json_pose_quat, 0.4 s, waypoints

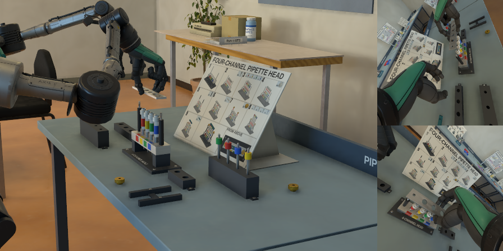R 560 -20 214, 0 0 -100, 100 2 0, 26, tips 15 25 124, 24 67 126, 6 66 126, -10 41 59, -22 40 54. L 579 207 221, 0 0 -100, -51 86 0, 33, tips 15 -23 125, 23 -71 125, 6 -71 126, -10 -40 66, -21 -39 60. Base. Camera -67 -1651 548, 41 88 -24, 91 -42 0
{"right": {"position": [0.560, -0.020, 0.214], "rotation": [0.000, 0.699, 0.716, -0.002], "gripper": 0.026, "thumb": [0.015, 0.025, 0.124], "index": [0.024, 0.067, 0.126], "middle": [0.006, 0.066, 0.126], "ring": [-0.010, 0.041, 0.059], "little": [-0.022, 0.040, 0.054]}, "left": {"position": [0.579, 0.207, 0.221], "rotation": [0.003, -0.264, 0.964, 0.000], "gripper": 0.033, "thumb": [0.015, -0.023, 0.125], "index": [0.023, -0.071, 0.125], "middle": [0.006, -0.071, 0.126], "ring": [-0.010, -0.040, 0.066], "little": [-0.021, -0.039, 0.060]}, "base": [0.000, 0.000, 0.000]}

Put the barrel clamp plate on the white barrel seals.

{"right": {"position": [0.565, -0.013, 0.183], "rotation": [0.001, 0.699, 0.715, 0.002], "gripper": 0.012, "thumb": [0.015, 0.031, 0.123], "index": [0.023, 0.065, 0.125], "middle": [0.006, 0.062, 0.125], "ring": [-0.010, 0.042, 0.059], "little": [-0.021, 0.040, 0.054]}, "left": {"position": [0.579, 0.206, 0.221], "gripper": 0.034}}
